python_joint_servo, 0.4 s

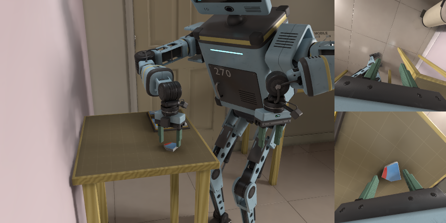R joints 107 9 -96 83 -99 82 -124, 501 7 29, 0 -1 -100, -32 95 0, 67. L joints -22 105 35 137 85 -72 -56, 340 338 94, 0 0 -100, 91 -41 0, 52. Torso joints 399. Base. Camera 1185 766 542, -62 -70 -35, -75 66 -1
right.servo_j([1.868, 0.163, -1.671, 1.445, -1.734, 1.427, -2.164])
right.gripper.move(0.067)
left.servo_j([-0.393, 1.831, 0.611, 2.391, 1.481, -1.261, -0.983])
left.gripper.move(0.052)
torso.move(0.399)
base.move(0.000, 0.000, 0.000)

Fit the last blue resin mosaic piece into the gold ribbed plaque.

right.servo_j([1.853, 0.161, -1.679, 1.438, -1.747, 1.409, -2.167])
right.gripper.move(0.049)
